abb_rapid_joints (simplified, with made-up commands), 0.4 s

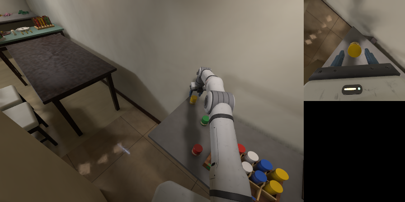R joints -14 72 37 2 63 -14, 821 197 89, 13 7 -99, 45 -89 0, 64. Torso joints 539. Base. Camera -2 184 773, 64 30 -71, 42 -91 0
MoveAbsJ [-14.0,72.3,36.7,2.3,63.1,-13.9], v10, fine, tool0;
g_MoveTo 64.3;
Set_torso [539.2];
Set_base [0.0,0.0,0.0];

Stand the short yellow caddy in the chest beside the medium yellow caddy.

MoveAbsJ [-14.0,73.2,36.6,2.3,62.3,-13.9], v30, fine, tool0;
